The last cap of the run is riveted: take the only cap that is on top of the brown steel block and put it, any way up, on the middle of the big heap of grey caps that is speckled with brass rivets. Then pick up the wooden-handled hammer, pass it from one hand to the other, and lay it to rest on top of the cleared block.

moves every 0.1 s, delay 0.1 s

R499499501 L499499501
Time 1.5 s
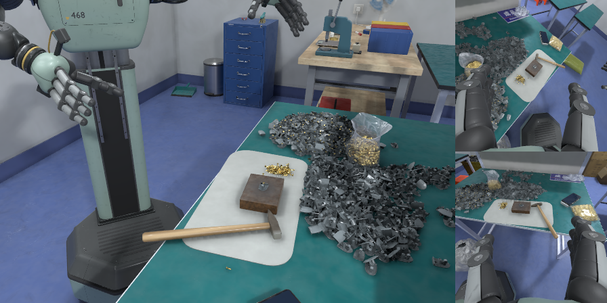C529 R434565423586548483485492401126t500425645i523574647m500574647r477574647e317576450 L534534495508562422407477472126t500576645i523426647m500426647r477426647e505502622

Li500498499r500498499
Li500490495r500490495
Li500486493r500486493
Li500480489r500480489
Li500485491r500485491
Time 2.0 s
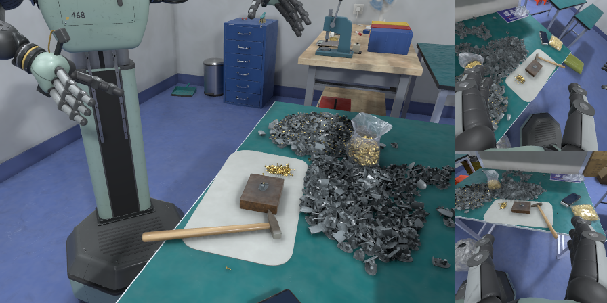C529 R434565423586548483485492401126t500425645i523574647m500574647r477574647e317575450 L534534495508562422407477472126t500576645i523416642m500426647r477416642e505502622

Li500487491r500487491
Li500491493r500491493
hold
Li500497497r500497497
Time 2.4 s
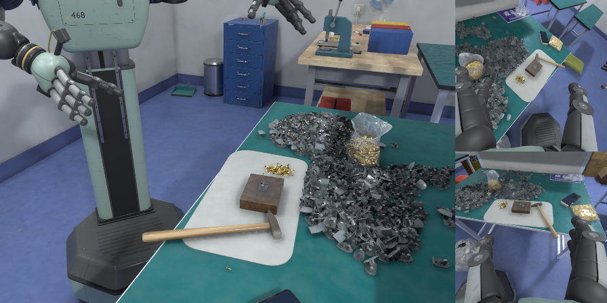C529 R434565423586548483485492401126t500425645i523574647m500574647r477574647e317575450 L534534495508562422407477472126t500576645i523399631m500426647r477399631e505502622

L498503496500495506500t500496500m500504500
L497509490499487516500t500493500m500508500
R499500500 L496514485499481525500t500490500m500510500
L495518481499476532500t500489500m500510500
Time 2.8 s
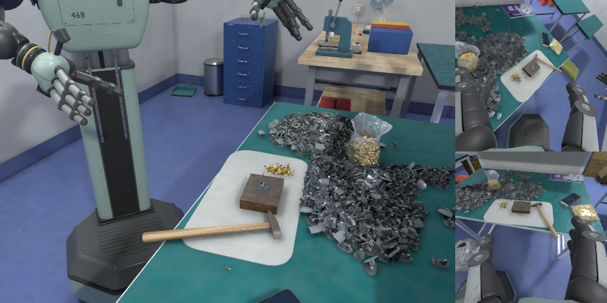C529 R434565423586548483485492401126t500425645i523574647m500574647r477574647e317575450 L534537492508562422416462461121t500571645i523401632m500432647r477401632e507502620

L495520479498472536500t500491500m500510500
L496521478498471538500t500492500m500511500
L496520480498471539500t500494500m500511500e522509481
L495520480498471540500t500494500m500511500
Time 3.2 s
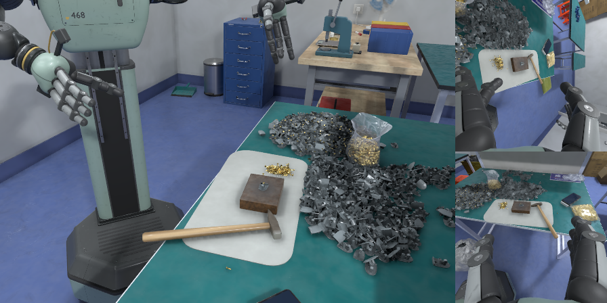C529 R434565423586548483485492401126t500425645i523574647m500574647r477574647e317575450 L532546483504564423469428438098t500560646i523401633m500445647r477401633e517503613

L495520480498471540500t500494499m500511500
L496520480498471539500t500493499m500511500
L496519480499472539500t500492499m500512500
L495518481499472540500t500491500m500512500
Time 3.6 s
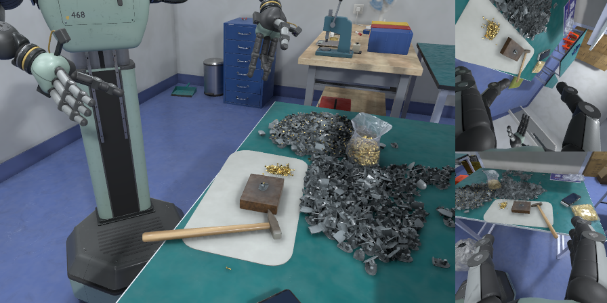C529 R434565423586548483485492401126t500425645i523574647m500574647r477574647e316575451 L531555474500563422541429443078t500553645i523401633m500458647r477401633e524506605

L496518481499472541500t500491500m500512500
L496518482500472540500t500491500m500512500
L496518483501473540500t500491500m500505500
L496517483501473541500t500491500m500505500e511509482
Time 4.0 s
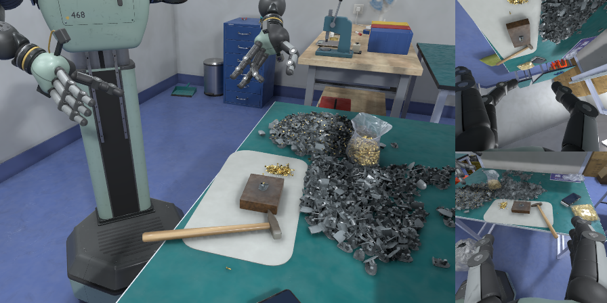C529 R434565423586548483485492401126t500425645i523574647m500574647r477574647e316575451 L530563465495560420592472472055t500544645i523401633m500471647r477401633e530508597

L496516483501473540500t500490500e511511483
L496516483502473540500t500489500
L496516483502473540500t500495500m500502500
L495517484503473540500t500494499i500497498m500511497r500497498
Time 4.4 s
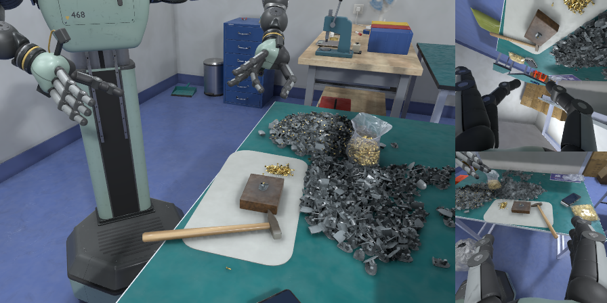C529 R434565423586548483485492401126t500425645i523574647m500574647r477574647e316575450 L529571457491558419594532512041t500533645i523401633m500474647r477401633e535512590

L496516484503473540500t500498500i500496496m500500499r500496496
L496516484503473541500t500495500m500498500
L496515484503473540500t500495499i500499499m500502499r500499499
L496515485504473540500t500490497i500505504m500514496r500505504
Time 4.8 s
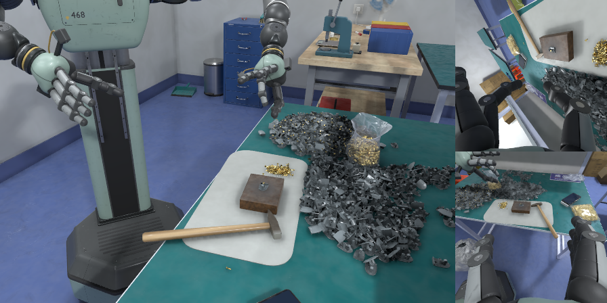C529 R434565423586548483485492401126t500425645i523574647m500574647r477574647e316575451 L527578449489555417547576544035t500529645i523398630m500477646r477398630e539515581

L496515485505473541500t500498500i500499500m500498501r500499500
L496514485505473539500
L496514484504472539500
L496515485504472540500
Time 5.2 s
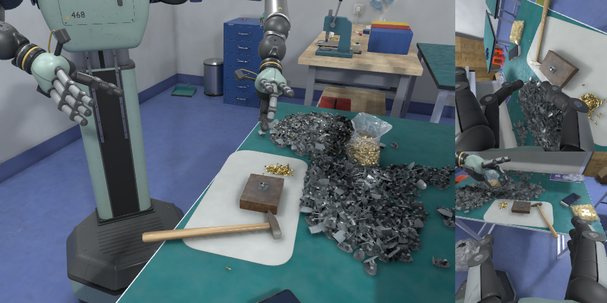C529 R434565423586548483485492401126t500425645i523574647m500574647r477574647e316575451 L526585442490554417476580555030t500526644i523398630m500478646r477398630e541518573

L496514485505472540500
L496513485506471539500
L496513486505472537500
L496513487505474535500e502508479
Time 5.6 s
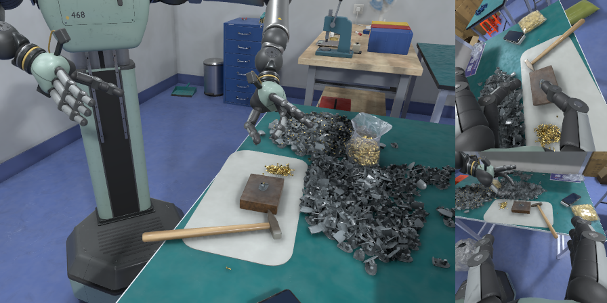C529 R434565423586548483485492401126t500425645i523574647m500574647r477574647e316575451 L525592435493555417417543536033t500527645i523398629m500475647r477398629e543523565

L496515486504478529500e502508478
L497521485503484521500e501511477
L497525486502490513500
L498524488
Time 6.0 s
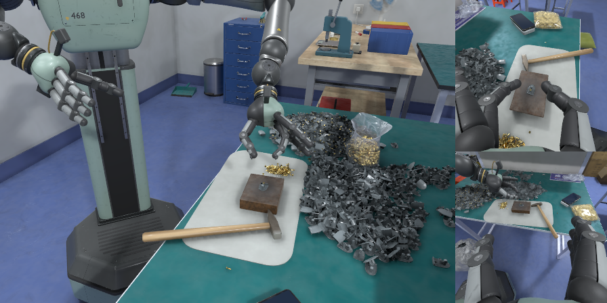C529 R434565423586548483485492401126t500425645i523574647m500574647r477574647e316576450 L525600429494557418401505511033t500527645i523398629m500475647r477398629e544527556

L498520491
L498516494
L498509496
L499504499
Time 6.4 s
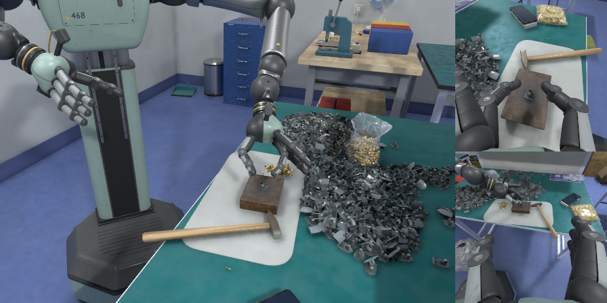C529 R434565423586548483485492401126t500425645i523574647m500574647r477574647e316575450 L524609425494558418400503509033t500527645i523398629m500475647r477398629e543532549

hold
hold
hold
hold
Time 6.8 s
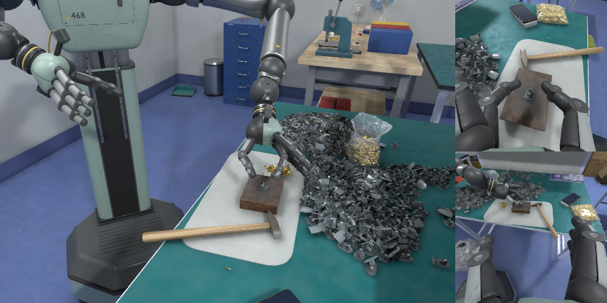C529 R434565423586548483485492401126t500425645i523574647m500574647r477574647e316575450 L524609424494558418400503509033t500527645i523398629m500475647r477398629e543533548

L499498501
hold
L499498501
hold
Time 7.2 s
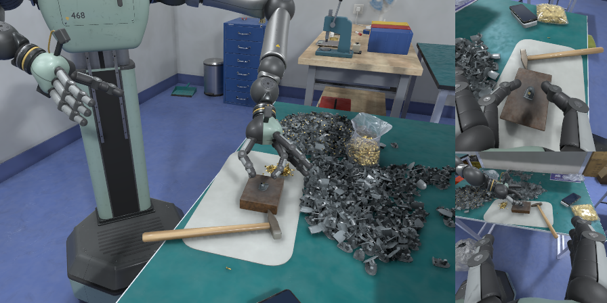C529 R434565423586548483485492401126t500425645i523574647m500574647r477574647e316575450 L524609425495558418400503509033t500527645i523398629m500475647r477398629e543532548

hold
hold
L499500501500499500500
L500502502500498500500
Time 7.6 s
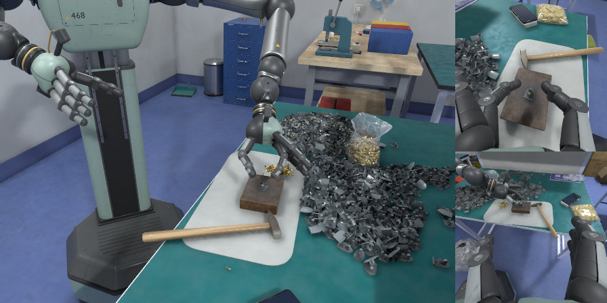C529 R434565423586548483485492401126t500425645i523574647m500574647r477574647e316575450 L524609425495558418400503509033t500527645i523398629m500475647r477398629e543532549

L500504502500498500500
L500505502500498500500
L500504502500498499500
L500504502500498499500
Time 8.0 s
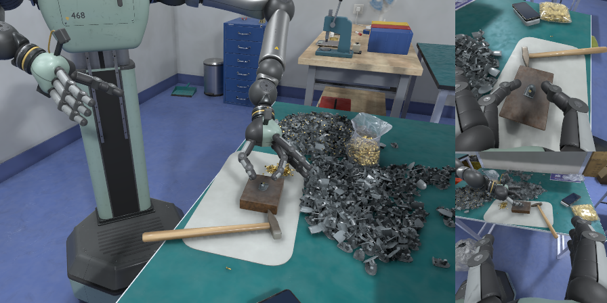C529 R434565423586548483485492401126t500425645i523574647m500574647r477574647e316575450 L525611425497558418400503506033t500527645i523398629m500475647r477398629e543533548

L499505501
L499505501
L499504501
L499504501
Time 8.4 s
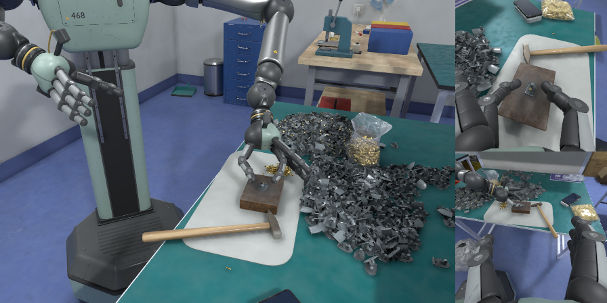C529 R434565423586548483485492401126t500425645i523574647m500574647r477574647e316575450 L525614425499558418400504504033t500527645i523398629m500475647r477398629e542535548

L499505500
L499505500
L499505501
L499505501
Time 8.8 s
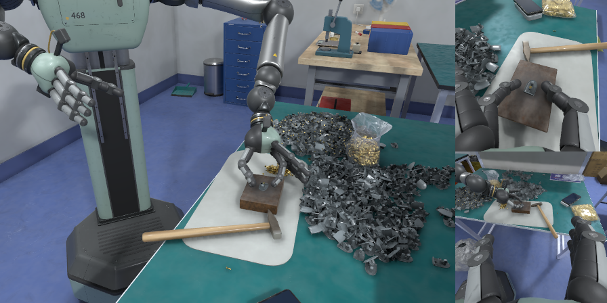C529 R434565423586548483485492401126t500425645i523574647m500574647r477574647e316575450 L525616425499558418400504504033t500527645i523398629m500475647r477398629e542536547

L499504501
L499499501
hold
L500499500
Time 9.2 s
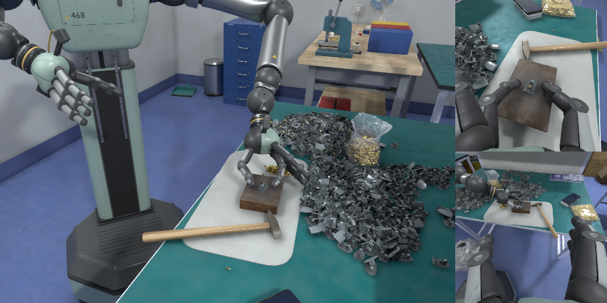C529 R434565423586548483485492401126t500425645i523574647m500574647r477574647e316575450 L524617426499558418400503504033t500526645i523398629m500475647r477398629e542536547

hold
hold
Lt500501501
hold
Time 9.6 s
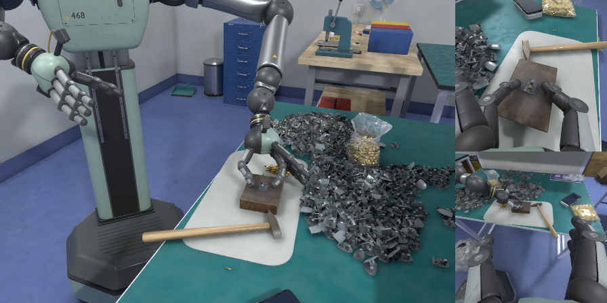C529 R434565423586548483485492401126t500425645i523574647m500574647r477574647e316576450 L525617425499558418400504504033t500526645i523398629m500475647r477398629e542536547

hold
Lt500501500
L499499500
hold
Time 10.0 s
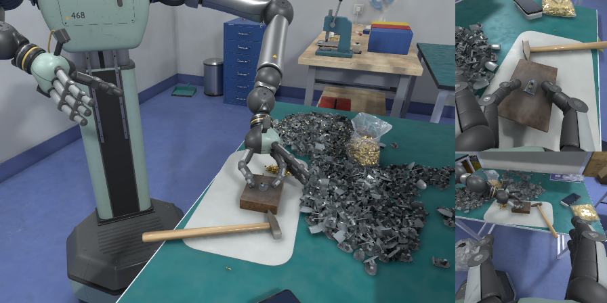C529 R434565423586548483485492401126t500425645i523574647m500574647r477574647e316575450 L525617425499558418400504504034t500527645i523398629m500475647r477398629e542536547

hold
Lt500497500m500503500
Lt500495500m500505500
Lt500495500m500505500
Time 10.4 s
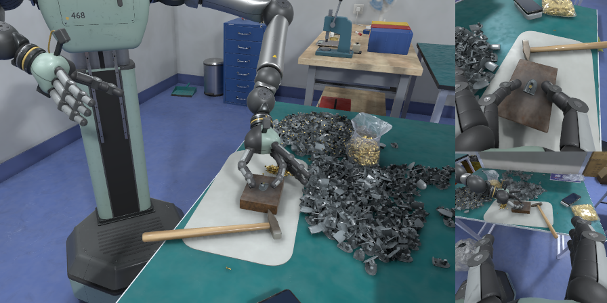C529 R434565423586548483485492401126t500425645i523574647m500574647r477574647e316575450 L525617425499558418400504504032t500526645i523398629m500476647r477398629e542536547

Lt500495500m500505500
Lt500495500m500505500
Lt500495500m500505500
Lt500495500m500506500
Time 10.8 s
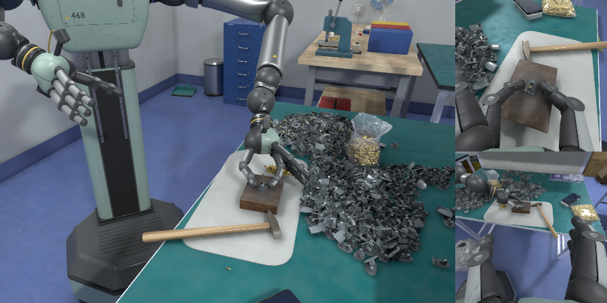C529 R434565423586548483485492401126t500425645i523574647m500574647r477574647e316575450 L525617425499558418400504504020t500521645i523398629m500482647r477398629e542536547

Lt500495500m500506500
Lt500495500m500506500
Lt500495500m500506500
Lt500495500m500506500
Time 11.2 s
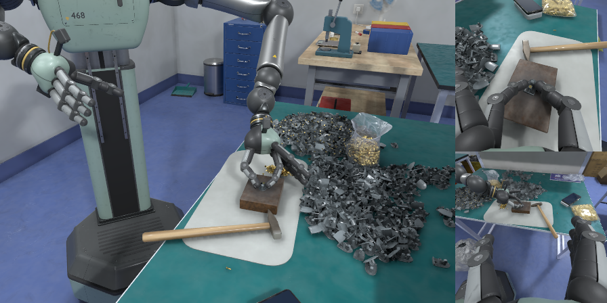C529 R434565423586548483485492401126t500425645i523574647m500574647r477574647e316575450 L525617425499558418400504504009t500515645i523398629m500489647r477398629e542536547

Lt500495500m500506500
Lt500494500m500501500
L500499501t500498499m500505498
Lt500495497i500503502m500510495r500503502
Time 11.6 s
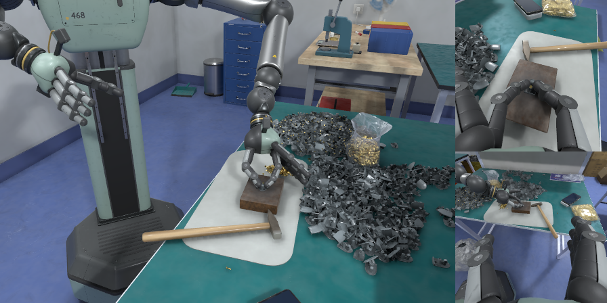C529 R434565423586548483485492401126t500425645i523574647m500574647r477574647e316575450 L525616425499558418400504504003t500511646i523398629m500491648r477398629e542536547

Li500506505m500512494r500506505
Lt500497498i500506505m500508496r500506505
Li500506505r500506505
Li500506505r500506505
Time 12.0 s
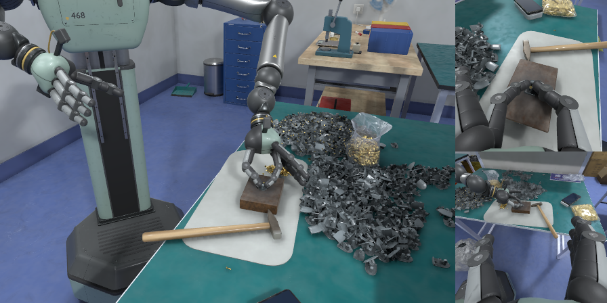C529 R434565423586548483485492401126t500425645i523574647m500574647r477574647e316575450 L525617425499558418400504504002t500512645i523403634m500492647r477403634e542536547

Li500506504r500506504
hold
L499496502t500497499i500501501r500501501
L502486505i500502501r500502501
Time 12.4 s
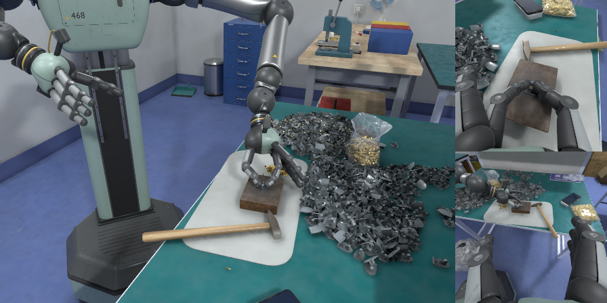C529 R434565423586548483485492401126t500425645i523574647m500574647r477574647e316575450 L525616425499558418400504504002t500512645i523410638m500492647r477410638e542536547

L506475510499499500500
L511468519500497500500i500500499m500506498r500500499
L516469528500495499500i500501500r500501500
L522480537500492499500
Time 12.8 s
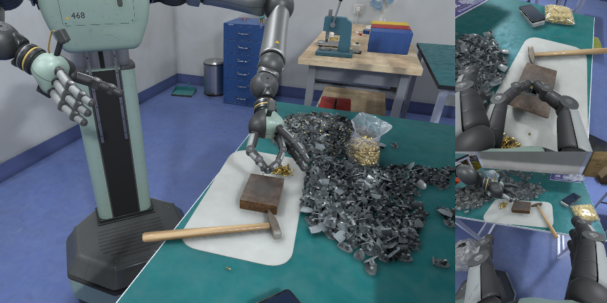C529 R434565423586548483485492401126t500425645i523574647m500574647r477574647e316576450 L529606432502557418400504501001t500512645i523411639m500493646r477411639e543531554

L526490544501489499500i500502501r500502501
L529495548501488498500i500501501r500501501
L528497547501488498500
L527498547500487498500
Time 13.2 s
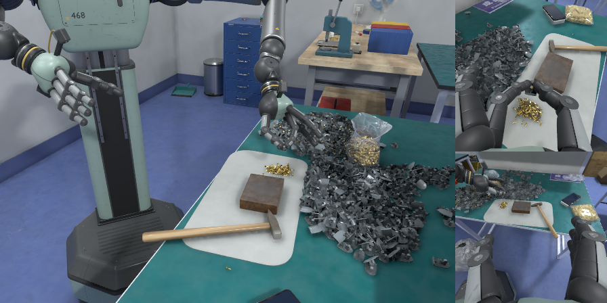C529 R434565423586548483485492401126t500425645i523574647m500574647r477574647e316576450 L541602451516558420401507485001t500512645i523412639m500493647r477412639e542523571

L528498547500487498500
L527498547501487498500
L528498548501487498500
L527497546500488498500e488485525
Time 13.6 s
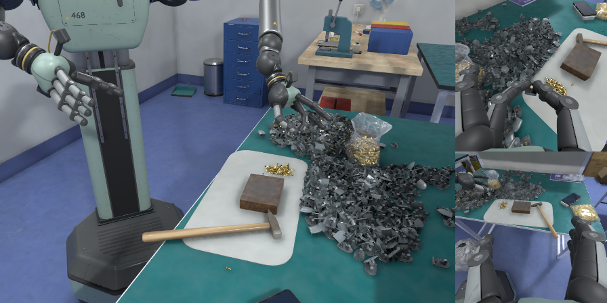C529 R434565423586548483485492401126t500425645i523574647m500574647r477574647e316575450 L553601472533558426406509466001t500512645i523412640m500493647r477412640e537514585

L528497547501487498500e487486523
L527497546501487498500e487488520
L527499546501488498500e488487517
L527502545500489498500
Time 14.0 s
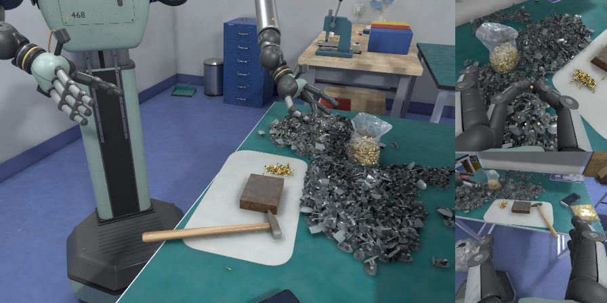C529 R434565423586548483485492401126t500425645i523574647m500574647r477574647e316575450 L566600493548558434415512449001t500512645i523412640m500493647r477412640e531507595

L525506542500491498500
L521511537500495499500
L518514531500497499500
L515514525
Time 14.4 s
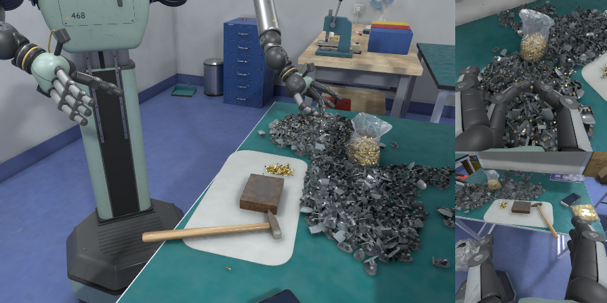C529 R434565423586548483485492401126t500425645i523574647m500574647r477574647e317576450 L577604510556557440421514440001t500512645i523412640m500493647r477412640e528503599

L511513519
L508510515501500500500
L505506510e500503501
L501502505e499504502
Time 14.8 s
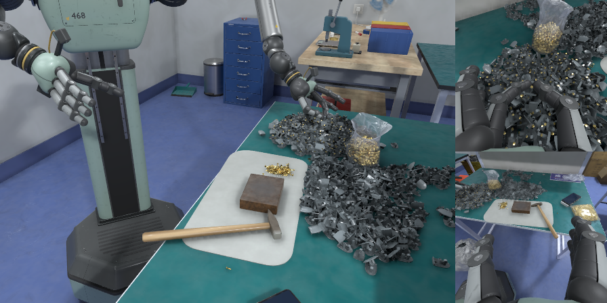C529 R434565423586548483485492401126t500425645i523574647m500574647r477574647e317576450 L582609518557557441422514439001t500512645i523412640m500493647r477412640e529504599

hold
hold
hold
hold
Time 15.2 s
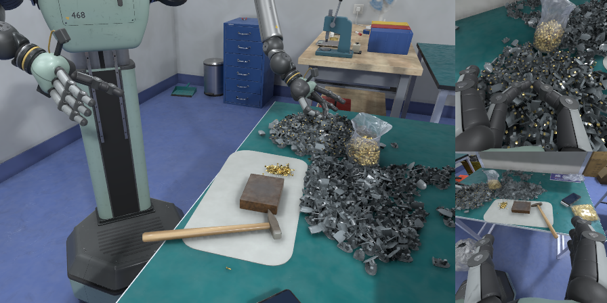C529 R434565423586548483485492401126t500425645i523574647m500574647r477574647e316575450 L582610519557557441422514439001t500512645i523412640m500493647r477412640e529505599

L499500500
L499502500
L499504501
L499504501
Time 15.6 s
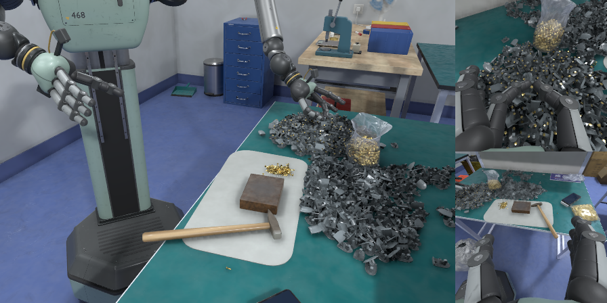C529 R434565423586548483485492401126t500425645i523574647m500574647r477574647e316575450 L582611518557557441422514439001t500512645i523412640m500493647r477412640e529505599

L499504501
L499504500
L499505500
L499505501
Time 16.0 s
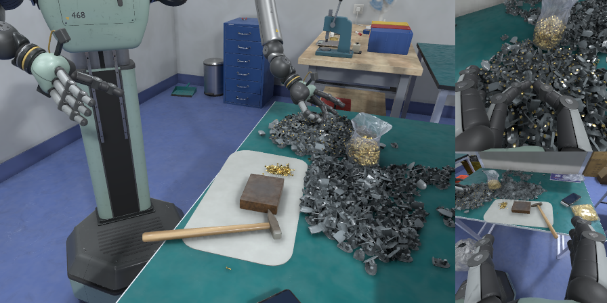C529 R434565423586548483485492401126t500425645i523574647m500574647r477574647e316575450 L582613518557557441422514439001t500512645i523412640m500493647r477412640e530507597

L499504501
L498504500
L498504500
L499504501
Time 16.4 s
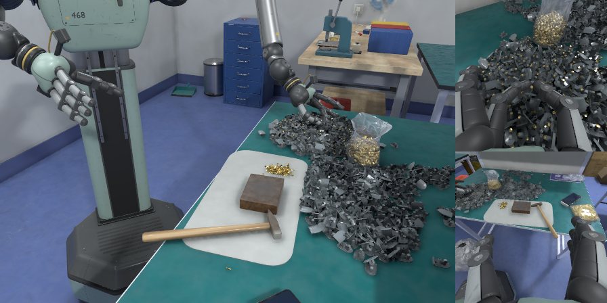C529 R434565423586548483485492401126t500425645i523574647m500574647r477574647e316575450 L582616518557557441422514439001t500512645i523412640m500493647r477412640e531508596

L500504501e501506499
L499504500e501505499
L499504499e502506497
L499505500e502505497
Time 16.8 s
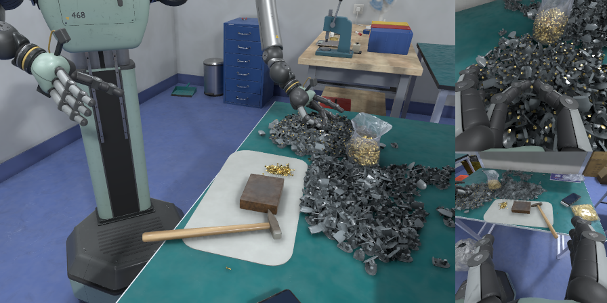C529 R434565423586548483485492401126t500425645i523574647m500574647r477574647e316575450 L582618519557557441422514439001t500512645i523412640m500493647r477412640e532510595

L499504500e502505497
L499504501e502504497
L498505501e502505497
L499498500t500496499m500507497
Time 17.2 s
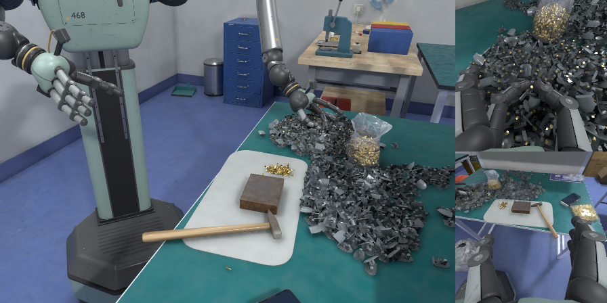C529 R434565423586548483485492401126t500425645i523574647m500574647r477574647e317575450 L582620518557557441422514439001t500512645i523412640m500493647r477412640e533512594

L499496500t500495498i500502501m500508496r500502501
Li500503502r500504502
Li500504502
hold
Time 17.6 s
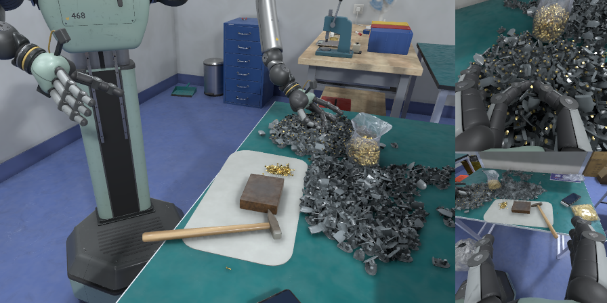C529 R434565423586548483485492401126t500425645i523574647m500574647r477574647e317576450 L582620518557557441422514439000t500511645i523414641m500494646r477414641e532512594

hold
Lt500497499m500506498
Li500498499r500499500
Li500497498r500498499
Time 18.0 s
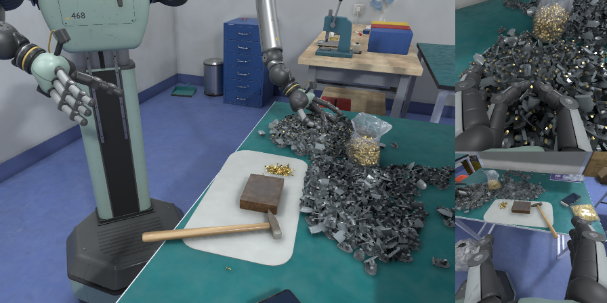C529 R434565423586548483485492401126t500425645i523574647m500574647r477574647e317576450 L582620518557557441422514439001t500511644i523416642m500493647r477415641e532512594

Li500497498r500498499
hold
hold
hold
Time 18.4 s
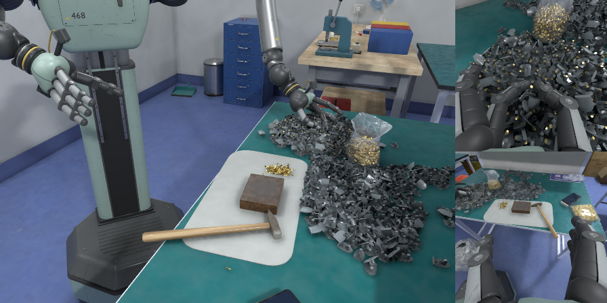C529 R434565423586548483485492401126t500425645i523574647m500574647r477574647e317576450 L582620518557557441422514439001t500511645i523413640m500493647r477413641e532512594

hold
hold
hold
hold
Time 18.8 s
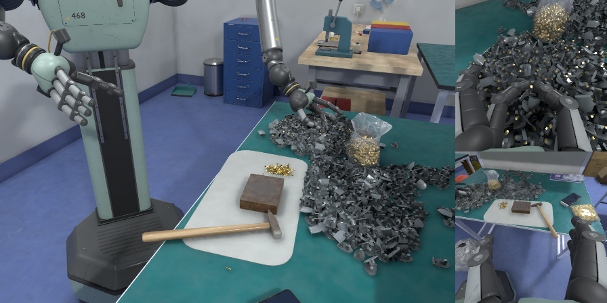C529 R434565423586548483485492401126t500425645i523574647m500574647r477574647e317576450 L582620518557557441422514439001t500511645i523413640m500493647r477413641e532512594

hold
hold
hold
hold
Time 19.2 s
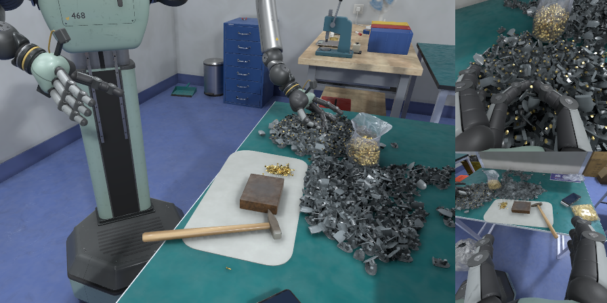C529 R434565423586548483485492401126t500425645i523574647m500574647r477574647e317576450 L582620518557557441422514439001t500511645i523413640m500493647r477413641e532512594

hold
hold
hold
hold
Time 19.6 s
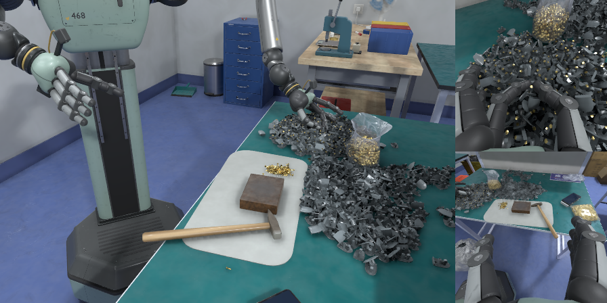C529 R434565423586548483485492401126t500425645i523574647m500574647r477574647e317576450 L582620518557557441422514439001t500511645i523413640m500493647r477413641e532512594

hold
hold
hold
hold
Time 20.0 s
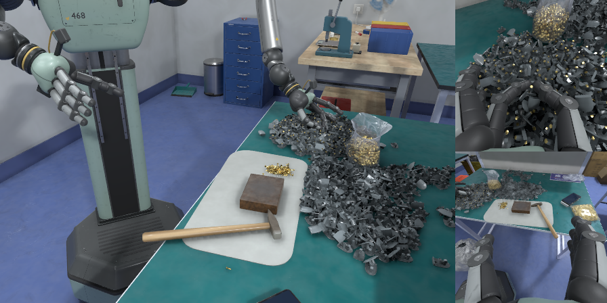C529 R434565423586548483485492401126t500425645i523574647m500574647r477574647e317576450 L582620518557557441422514439001t500511645i523413640m500493647r477413641e532512594

hold
hold
hold
hold
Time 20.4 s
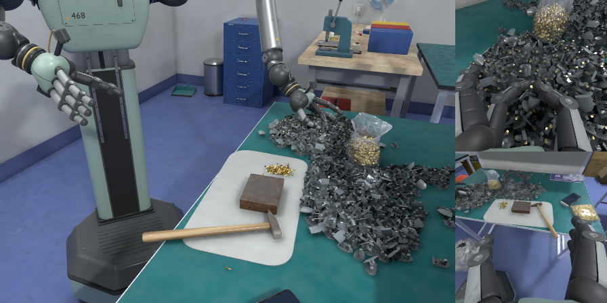C529 R434565423586548483485492401126t500425645i523574647m500574647r477574647e317576450 L582620518557557441422514439001t500511645i523413640m500493647r477413641e532512594

hold
hold
hold
hold
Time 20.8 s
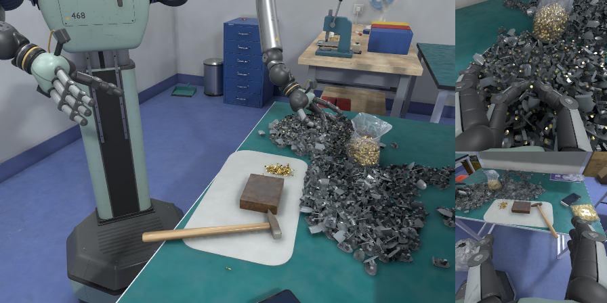C529 R434565423586548483485492401126t500425645i523574647m500574647r477574647e317576450 L582620518557557441422514439001t500511645i523413640m500493647r477413641e532512594

hold
hold
hold
hold
